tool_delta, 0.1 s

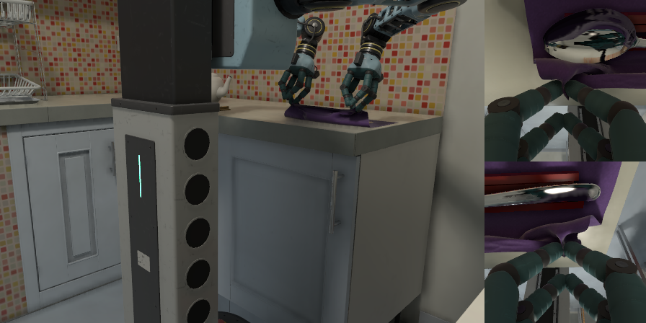R 299 88 1097, -32 90 -30, 69 0 -72, 0, tips 18 -9 131, 19 6 132, -19 5 133, -19 -5 133. L 149 84 1252, -31 90 -30, 69 0 -72, 0, tips 19 6 131, 19 -9 131, -19 -7 131, -19 3 132. Base. Camera 784, 0 22 98, 100 -1 0

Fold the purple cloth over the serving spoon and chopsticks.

R528500495499496500500t500525486i500465473m500462471r500538470 L526500491500496500500t500476486i500537475m500534475r500466473 B500500500
